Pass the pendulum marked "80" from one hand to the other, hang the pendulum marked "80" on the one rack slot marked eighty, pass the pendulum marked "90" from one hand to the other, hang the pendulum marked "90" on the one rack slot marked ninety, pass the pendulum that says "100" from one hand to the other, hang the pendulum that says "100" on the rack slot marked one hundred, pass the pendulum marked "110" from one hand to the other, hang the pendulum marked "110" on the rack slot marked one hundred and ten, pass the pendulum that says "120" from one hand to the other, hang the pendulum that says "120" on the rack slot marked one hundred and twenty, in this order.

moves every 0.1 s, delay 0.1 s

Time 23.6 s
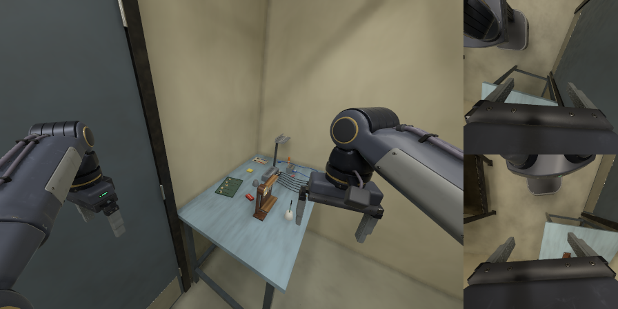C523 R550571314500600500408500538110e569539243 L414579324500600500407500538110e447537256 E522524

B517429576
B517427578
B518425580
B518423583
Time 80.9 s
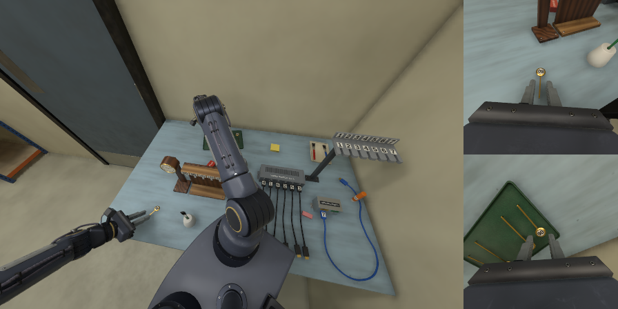C552 R460674430504600506418499558031e478579360 L401675305545570556578500437022e374572226 E447553

L498493497486500511500e540464536
L499495497489500508500e533476529
L499497498494500505500e522487519
hold
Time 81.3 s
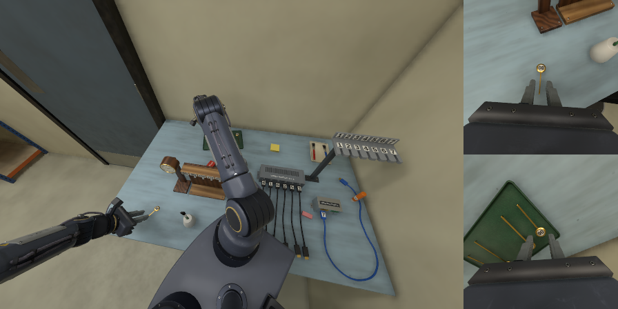C552 R460675430504600506418499558031e478579360 L401673304535584542578500437022e389557239 E447553

L500499498499500501500
L500500498
hold
hold
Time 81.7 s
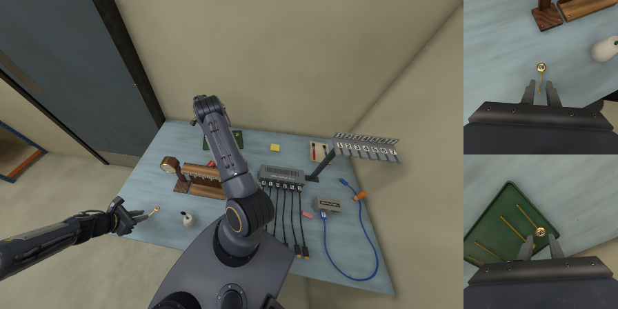C552 R460675430504600506418499558031e478579360 L400673304533585541578500437022e392555242 E447553

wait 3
L501499499495486493500
L501499499489471486500
L501500499484460480500
L500500499482454477500
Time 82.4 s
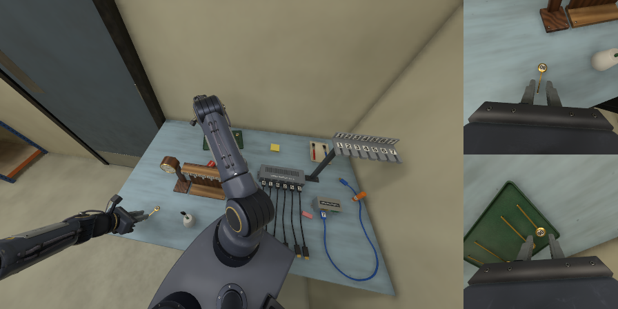C552 R460675430504600506418499558031e478579360 L401673304533585541588488453022e394555244 E447553

L500499499481451476500
L500499499481451476500
L500500499480450476500
L500500499480449475500
